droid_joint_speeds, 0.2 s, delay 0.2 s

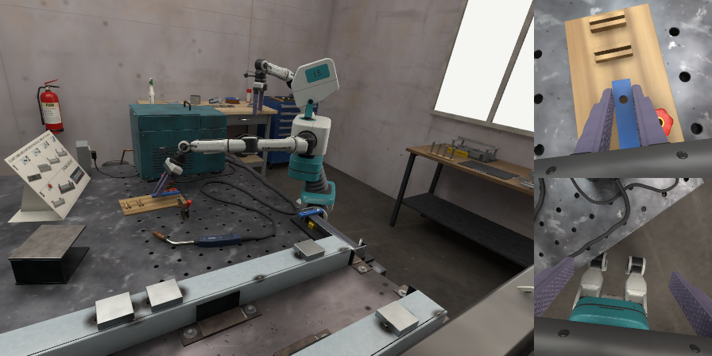R joints 152 3 -114 66 -28 103 -124, 373 -5 383, 0 0 -100, 0 -100 0, 128. L joints 93 40 -109 28 89 -57 -145, 688 603 48, 39 36 -85, 67 -74 0, 25. Torso joints 305. Base. Camera -28 1766 719, 15 -91 -39, -97 -21 10

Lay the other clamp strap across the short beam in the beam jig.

[0.00, 0.01, 0.00, 0.01, 0.00, 0.00, 0.00, 0.00, 0.08, 0.02, 0.01, 0.05, -0.04, -0.07, 0.01, 0.93, 0.000, 0.000, 0.000, 0.00]
